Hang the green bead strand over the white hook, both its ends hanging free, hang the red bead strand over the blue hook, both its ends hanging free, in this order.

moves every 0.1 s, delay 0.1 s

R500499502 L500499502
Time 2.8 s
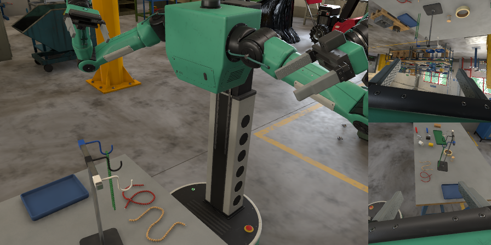C528 R421565517540553425424472441110e387611611 L550557392415552496504497400110e631597446

L499501502
L497505503500500500490
L494512505500501500500
L490520507500502500487
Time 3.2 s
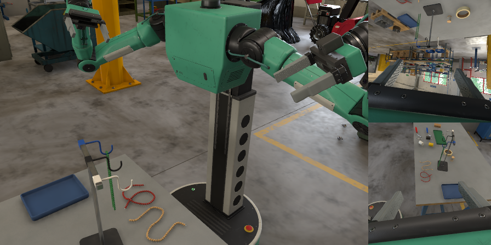C528 R421565517540553425424472441110e387611611 L549559393415552496503497400100e631598446

L485528508500502501500
L481536510500502501488
L479542511500503501500
L478543512500503501487
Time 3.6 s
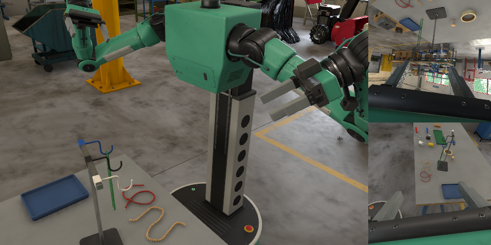C528 R421565517540553425424472441110e387610611 L541573396414551499500498400077e631606450

L478544512501503501500e501518513
L478543511501503500486
L475542511500503500500
L471539511500503501489
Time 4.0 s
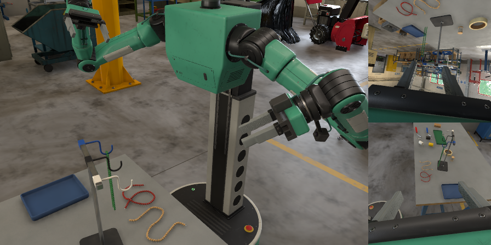C528 R421565517540553425424472441110e387611611 L531593400414551503495498400050e631614455

L466535510500503501500
L461529509500504501495
L457522508500504501500
L453515506501503501495
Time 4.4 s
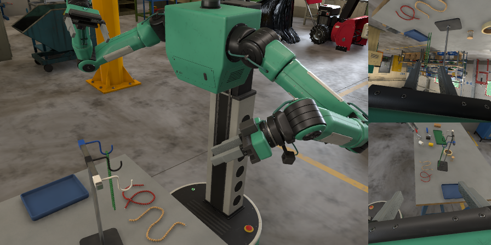C528 R421565517540553425424472441110e387611611 L515608404414550508490499401034e629617455

L451507505501503501500
L451501503500502501496e473488469
L451496502500502501500e465497471
L451493501500502501496e456505473
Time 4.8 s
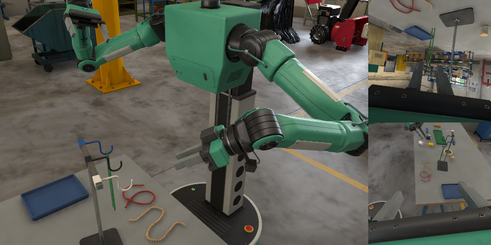C528 R421565517540553425424472441110e387610611 L493612405414549513485500401025e620612443

L451492500500502501500
L452492501500502501500
L457495502500502501500
L465499502500502501500
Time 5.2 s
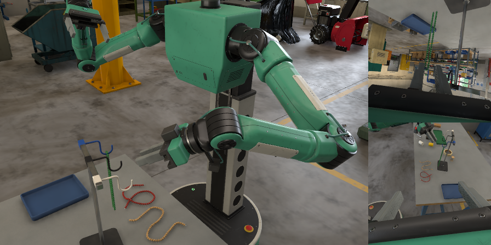C528 R421565517540553425424473441110e387610611 L471609405414548517481500402021e601615433

L476501502
L486502503500501501497
L494501503
L498499501
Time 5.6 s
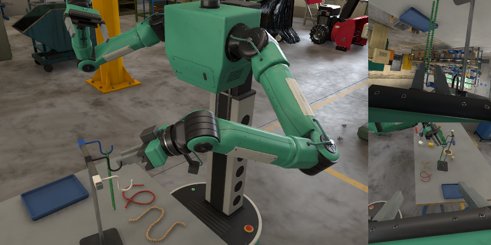C528 R421565517540553425424472441110e387610611 L461611406414547519478500402018e589619430

hold
hold
L501499501
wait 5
L501498502
hold
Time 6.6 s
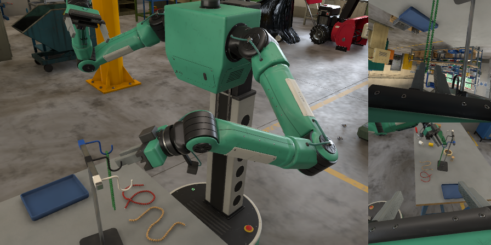C528 R421565517540553425424473441110e387610611 L461611406414547519479500402018e588620430

hold
hold
L498500502
L495502502
L491503503
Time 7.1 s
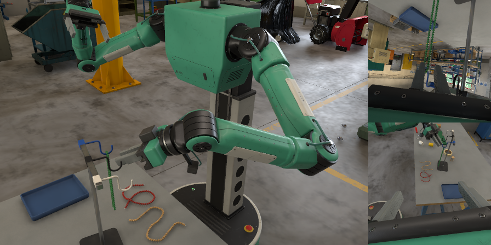C528 R421565517540553425424472441110e387610611 L461611407414547519479500402018e588620430

L489504503500500499500
L489504503
L490504503
L492504504
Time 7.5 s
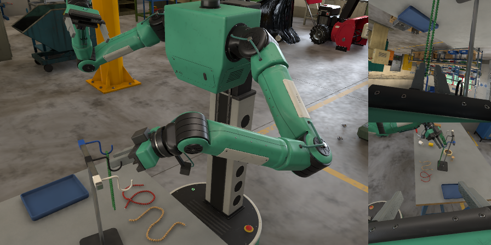C528 R421565517540553425424473441110e387610611 L456613407414548519479500402018e584621430

L495502502
L497500501
hold
hold
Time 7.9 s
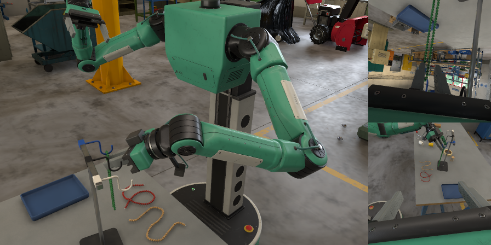C528 R421565517540553425424472441110e387610611 L453614408414548519478500402018e581622430

L501499501500499500482
hold
hold
hold
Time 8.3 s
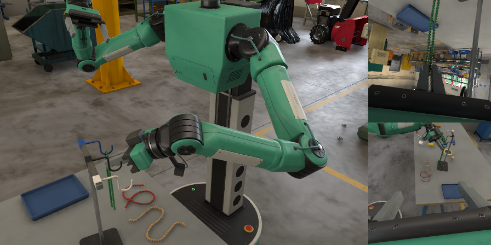C528 R421565517540553425424472441110e387610611 L453614408414548518479500402004e582622430

hold
hold
hold
hold
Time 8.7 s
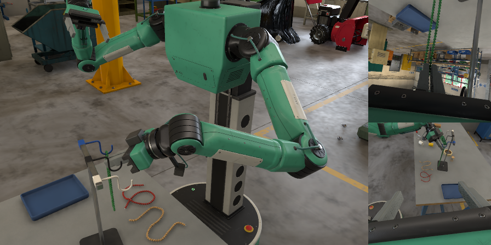C528 R421565517540553425424472441110e387610611 L453614408414548518479500402004e582622430

hold
hold
hold
hold
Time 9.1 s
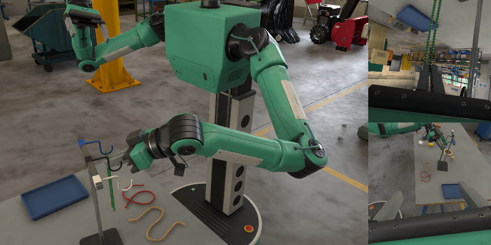C528 R421565517540553425424472441110e387610611 L453614408414548518479500402004e582622430

L503499500
L506498497499501501500
L509496494
L511493493499501500500
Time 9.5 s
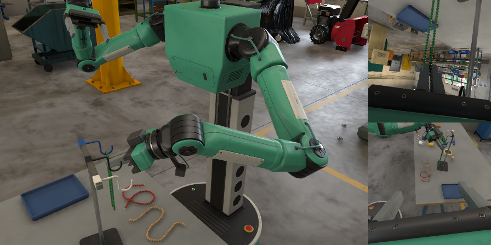C528 R421565517540553425424473441110e387610611 L454614407414547519479500402004e583622430

L509489495496503496500
L505484499491505493500
L502481502488507491500
L501480504487507490500
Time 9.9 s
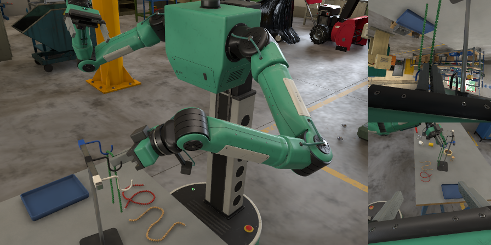C528 R421565517540553425424472441110e387610611 L458610405417553519474494404004e583617427

L500481505487507490500
L499483508487507490500
L499486511488507490500
L501488512488507489500
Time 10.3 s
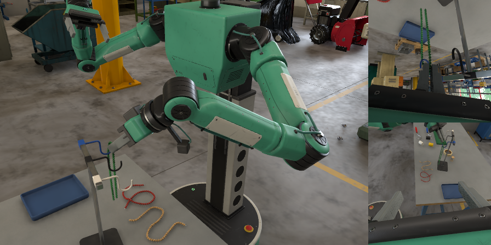C528 R421565517540553425424472441110e387610611 L457602407428568516462481410004e576608422

L508492511487508489500
L515496508487508490500
L519499502488507491500
L520499496488507491500
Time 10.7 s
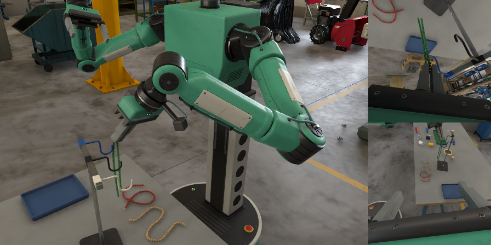C528 R421565517540553425424473441110e387610611 L460599411442581509448472419004e572601418

L518500488489507490500
L515500480489507490500
L514500475488507490500
L514500473487507490500
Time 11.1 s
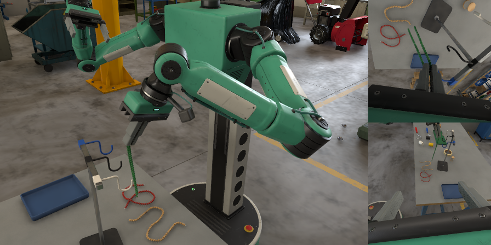C528 R421565517540553425424472441110e387610611 L468599406454589500436467431004e574596417

L514499472487507490500
L514500472487507490500
L514500472487507490500
L514499473487507490500
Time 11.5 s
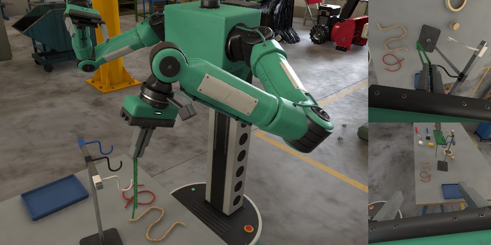C528 R421565517540553425424472441110e387610611 L474600393468594487423466445004e573591416

L512500477489506492500
L510500481491504494500
L507499488493503495500
L504498493496502497500
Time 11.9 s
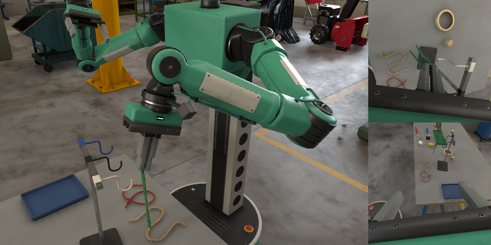C528 R421565517540553425424472441110e387610611 L479600383478594474415468458004e574587415

hold
hold
L501500501
hold
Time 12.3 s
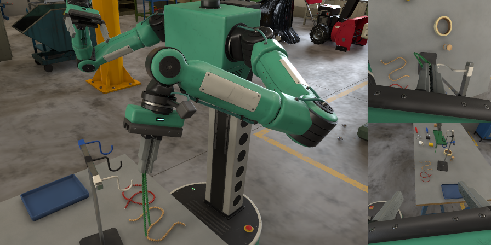C528 R421565517540553425424472441110e387610611 L479600380480594471413469461004e574587415

hold
hold
hold
hold
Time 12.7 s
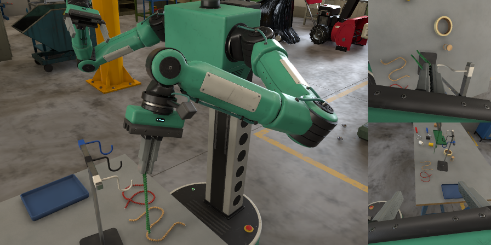C528 R421565517540553425424472441110e387610611 L480600380480594471413469461004e574587415

hold
hold
hold
hold
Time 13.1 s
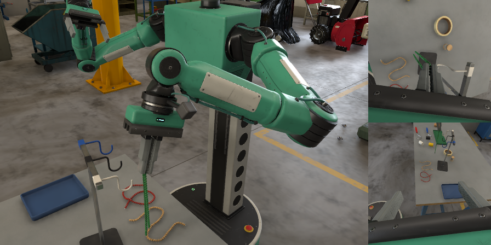C528 R421565517540553425424472441110e387610611 L480600380480594471413469461004e574587415

hold
hold
hold
hold
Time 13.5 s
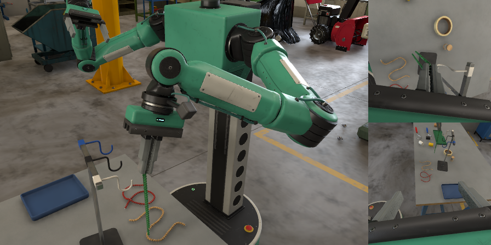C528 R421565517540553425424472441110e387610611 L480600380480594471413469461004e574587415

hold
hold
hold
hold
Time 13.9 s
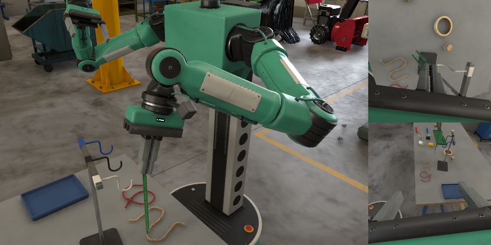C528 R421565517540553425424472441110e387610611 L480600380480594471413469461004e574587415

hold
hold
hold
hold
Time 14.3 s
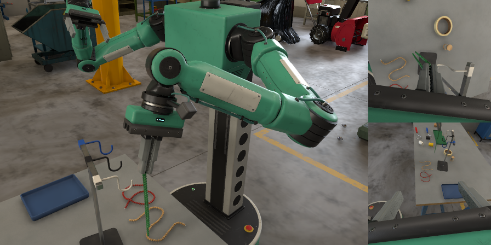C528 R421565517540553425424472441110e387610611 L480600380480594471413469461004e574587415

hold
hold
hold
hold
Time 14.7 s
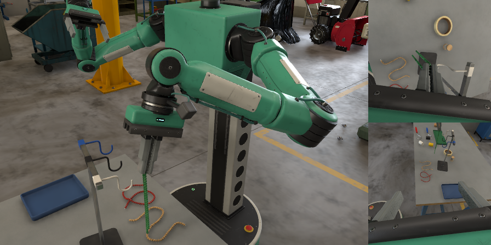C528 R421565517540553425424472441110e387610611 L480600380480594471413469461004e574587415

hold
hold
hold
hold
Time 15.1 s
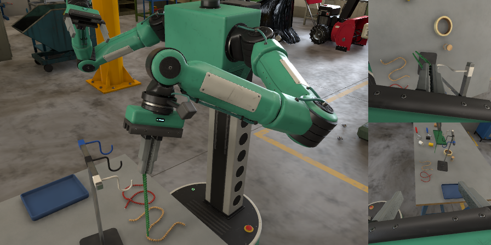C528 R421565517540553425424472441110e387610611 L480600380480594471413469461004e574587415

hold
hold
hold
hold
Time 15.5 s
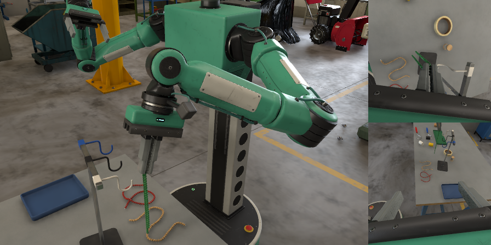C528 R421565517540553425424472441110e387610611 L480600380480594471413469461004e574587415

hold
hold
hold
hold
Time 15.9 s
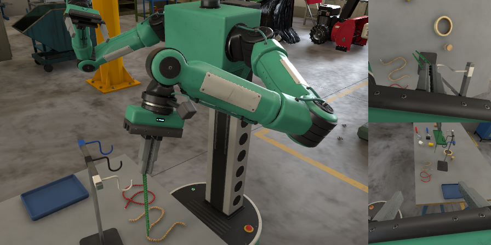C528 R421565517540553425424472441110e387610611 L480600380480594471413469461004e574587415

hold
hold
hold
hold
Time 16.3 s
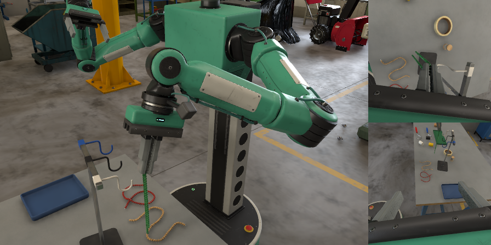C528 R421565517540553425424472441110e387610611 L480600380480594471413469461004e574587415

hold
hold
hold
hold
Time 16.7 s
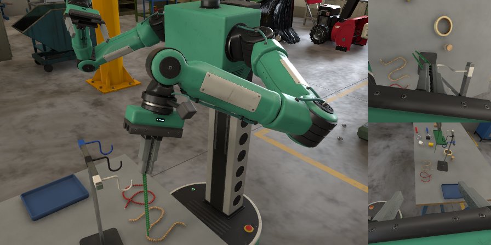C528 R421565517540553425424472441110e387610611 L480600380480594471413469461004e574587415

hold
hold
hold
hold
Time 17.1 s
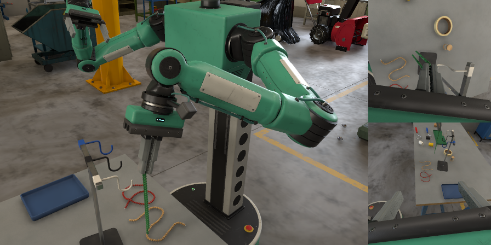C528 R421565517540553425424472441110e387610611 L480600380480594471413469461004e574587415

hold
hold
hold
hold
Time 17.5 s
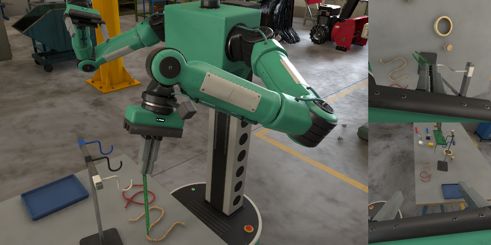C528 R421565517540553425424472441110e387610611 L480600380480594471413469461004e574587415

hold
hold
L497499500
L493499498
L488499496
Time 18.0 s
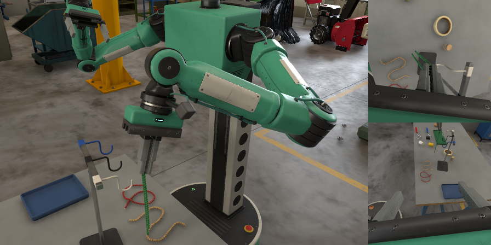C528 R421565517540553425424472441110e387610611 L479600380480594471413469461004e574587415

L486499494499500500500
L488499492
L492499491
L498500490
